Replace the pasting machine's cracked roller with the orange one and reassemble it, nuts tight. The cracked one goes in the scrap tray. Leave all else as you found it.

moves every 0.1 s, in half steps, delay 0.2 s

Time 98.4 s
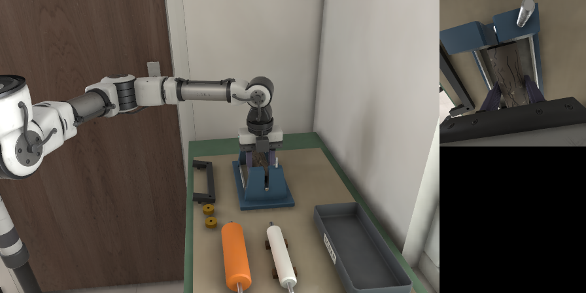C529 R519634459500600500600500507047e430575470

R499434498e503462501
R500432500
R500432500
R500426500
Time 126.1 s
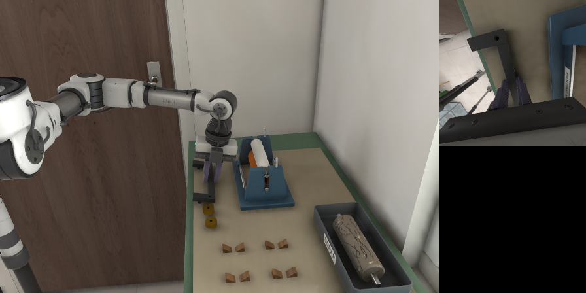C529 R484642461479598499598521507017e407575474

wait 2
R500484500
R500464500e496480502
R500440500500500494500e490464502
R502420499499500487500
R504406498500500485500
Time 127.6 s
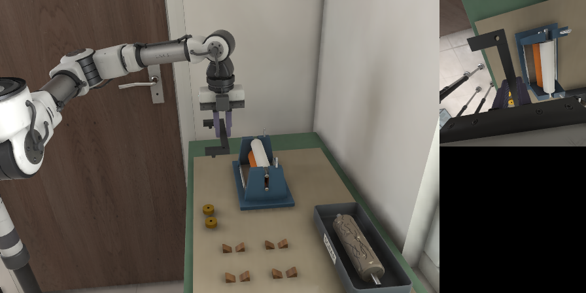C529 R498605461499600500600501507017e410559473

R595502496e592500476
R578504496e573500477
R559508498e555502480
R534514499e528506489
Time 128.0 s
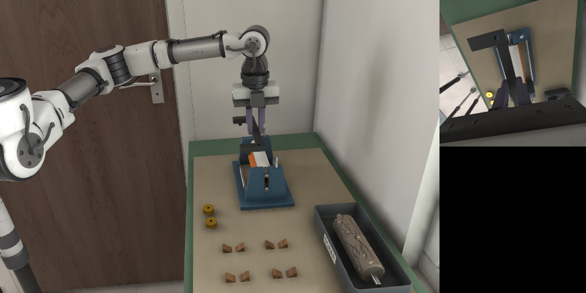C529 R519604460499600500600501507017e430557469

R513520501e507510497
R503516501e498506501
hold
hold
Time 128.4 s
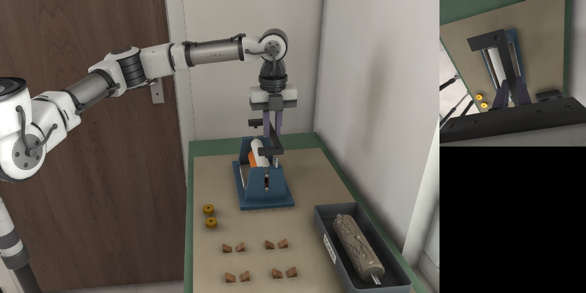C529 R527607459500600500600500507017e438559466

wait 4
R500502500
R500506500
R500510500
R500512500
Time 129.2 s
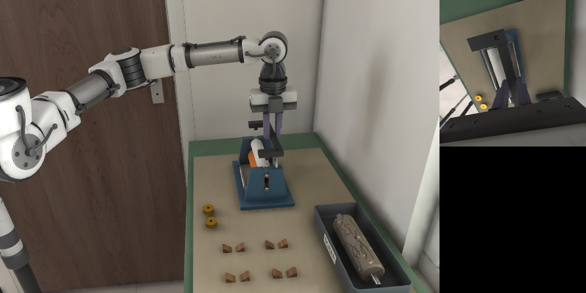C529 R527608459500600500600500507017e438559466

R500512500
R500510500
R500510500
R499510498500502500500
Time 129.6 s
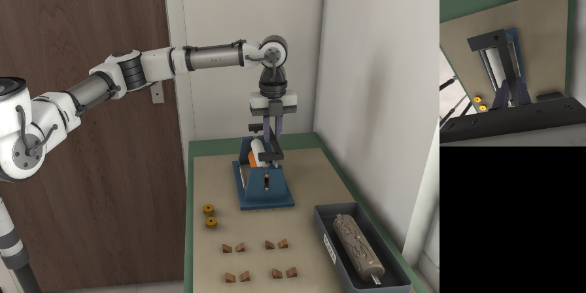C529 R527610459500600500600500507017e438560467

R499512498
R500512500
R500512500
R500510500
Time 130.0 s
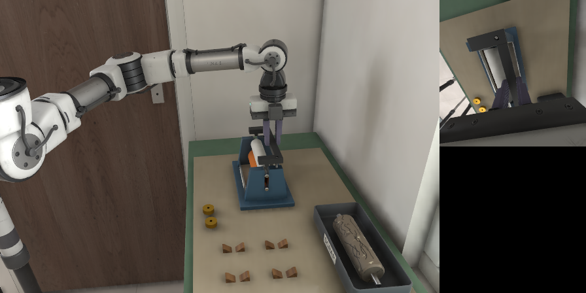C529 R527613459500600500600500506017e438562467

R500510500
R500510500
R500510500
R500508500
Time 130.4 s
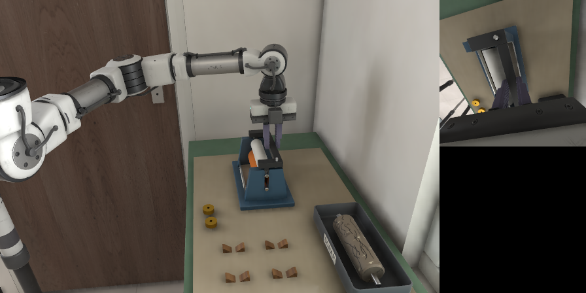C529 R527615459500600500600500506017e438563467

R500506500
hold
hold
R500500500500500500500
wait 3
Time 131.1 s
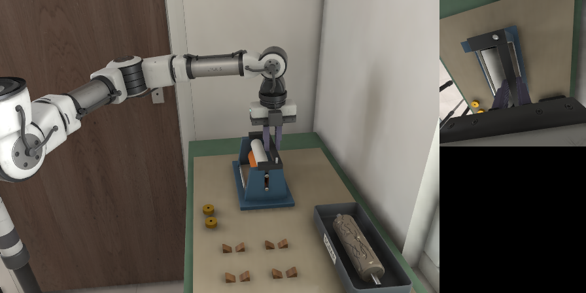C529 R527616459500600500600500506017e438564467

R500500500500500500519
hold
hold
hold
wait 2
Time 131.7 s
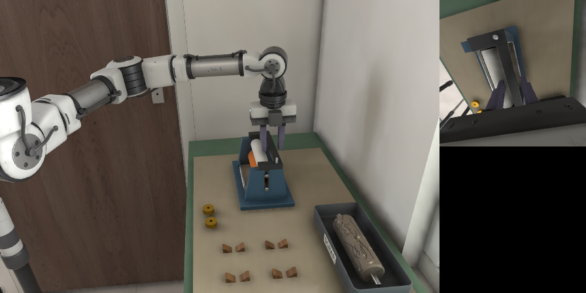C529 R527616459500600500600500506036e438564467

R500498500
R500484500
R497466497500500500510
R488446486
R471442471
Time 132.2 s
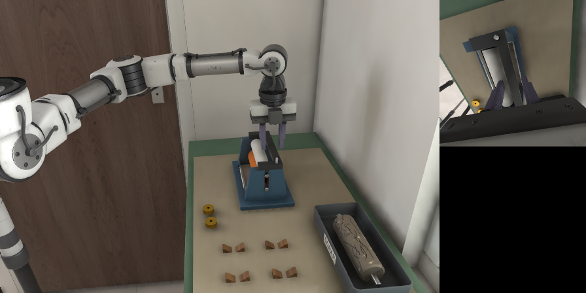C529 R527614459500600500600500506036e438563467

R450462447e464480512
R433488430e450488516
R427502422498500501500e450500516
R426504420e456504514
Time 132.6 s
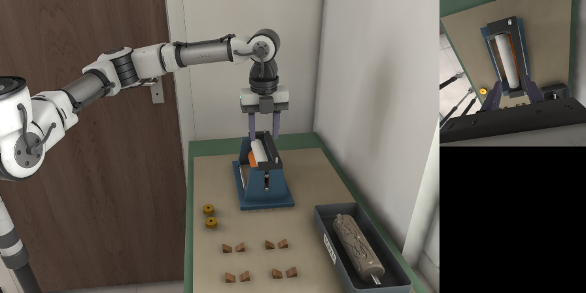C529 R519604451500600501600500506046e433559468

R426502420e463502511
R425504420e468498506
R425506420e472498505
R428516423e476506505
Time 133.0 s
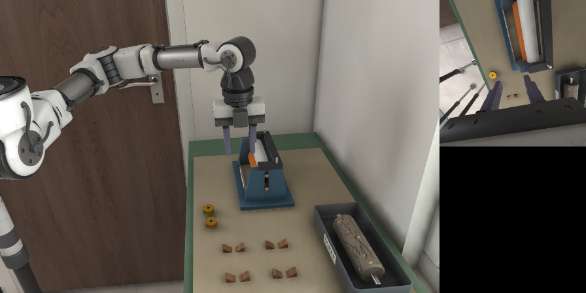C529 R504604434501600501600499506046e423558471

R438540432e484516504
R450566447496498502500
R470584469
R488586487
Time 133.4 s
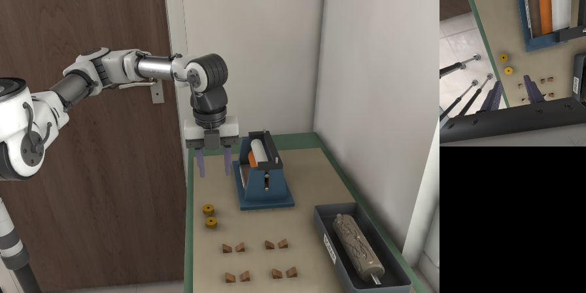C529 R489610418501600501600499506046e418559472

R497568497
R497544499e503516501
R500522500
hold
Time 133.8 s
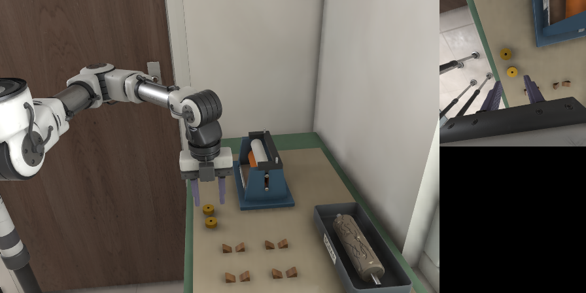C529 R487626416500600500600500507046e417569473

R500500500
hold
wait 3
R500512500500502500497
R498526501500502500497
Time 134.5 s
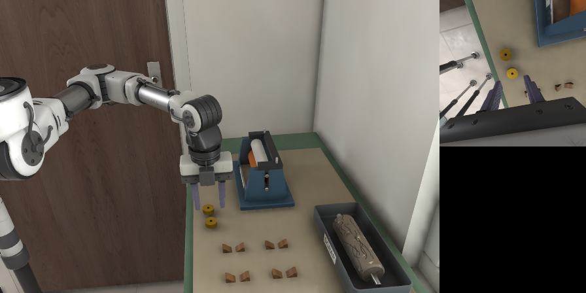C529 R487628416500600500600500507046e417569473

R498538501500502500500
R498542501500504500500
R500538500
R501532502
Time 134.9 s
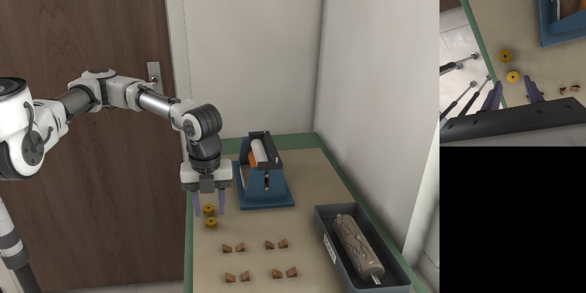C529 R487634416500600500600500505043e417572473

R500528500
R500522500
R500512500
hold
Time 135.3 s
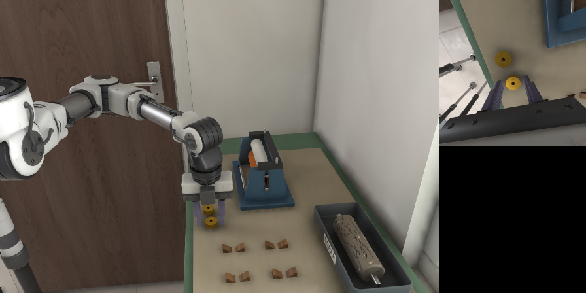C529 R487641416500600500600500504043e416576473

hold
R500500500500500500475
hold
hold
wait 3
